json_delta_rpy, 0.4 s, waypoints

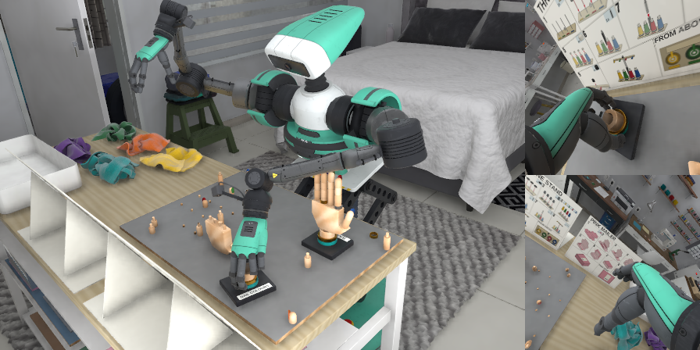R 461 -302 1192, 0 -1 -100, 100 0 0, 96, tips 15 -12 123, 21 106 124, 4 106 125, -13 107 122, -28 104 102. L 603 217 849, 0 0 -100, -87 -50 0, 56, tips 15 -12 124, 24 -82 125, 6 -82 125, -10 -40 66, -21 -39 60. Base. Camera 1127 875 1512, -60 -67 -44, -72 69 -6

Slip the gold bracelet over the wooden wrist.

{"right": {"position": {"x": 0.1, "y": 0.0, "z": 0.0}}, "left": {"position": {"x": 0.1, "y": 0.2, "z": 0.2}, "grip": 0.45, "thumb": {"thumb_x": 0.1, "thumb_y": -7.7, "thumb_z": 0.0}, "index": {"index_x": 0.0, "index_y": 7.3, "index_z": 0.0}, "middle": {"middle_x": 0.0, "middle_y": 6.4, "middle_z": 0.0}, "ring": {"ring_x": -0.1, "ring_y": 0.8, "ring_z": -0.5}, "little": {"little_x": -0.1, "little_y": 0.0, "little_z": -1.4}}}
